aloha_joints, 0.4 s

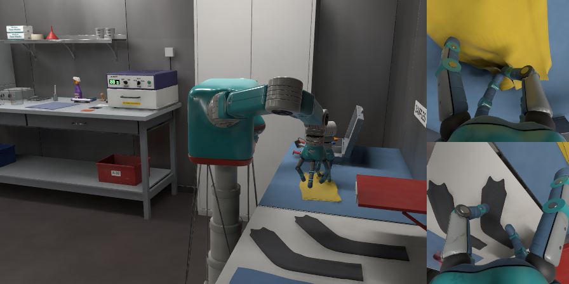R joints 92 75 -98 132 -88 68 -99, 340 -266 158, 0 0 -100, 99 -15 0, 44, tips 0 -29 123, 96 0 108, 0 28 123, -96 0 109. L joints 60 44 -72 102 -110 83 -98, 424 175 29, 0 1 -100, -97 -22 -1, 0, tips 0 17 121, 79 0 120, 0 4 120, -79 0 120. Torso joints 504. Base. Camera 232 -1601 628, -17 95 -25, 98 17 -1
[1.048, 0.760, -1.253, 1.778, -1.927, 1.446, -1.704, 0.00, 0.000, 0.017, 0.121, 0.079, 0.000, 0.120, 0.000, 0.004, 0.120, -0.079, 0.000, 0.120, 1.614, 1.317, -1.706, 2.302, -1.540, 1.188, -1.725, 0.35, 0.000, -0.029, 0.123, 0.096, 0.000, 0.108, 0.000, 0.028, 0.123, -0.096, 0.000, 0.109, 0.504, 0.000, 0.000, 0.000]

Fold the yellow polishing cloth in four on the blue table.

[0.990, 0.693, -1.207, 1.936, -1.999, 1.555, -0.974, 0.00, 0.000, 0.007, 0.116, 0.077, 0.000, 0.122, 0.000, 0.017, 0.110, -0.075, 0.000, 0.122, 1.614, 1.315, -1.706, 2.302, -1.541, 1.187, -1.724, 0.35, 0.000, -0.029, 0.123, 0.096, 0.000, 0.108, 0.000, 0.029, 0.123, -0.096, 0.000, 0.109, 0.504, 0.000, 0.000, 0.000]
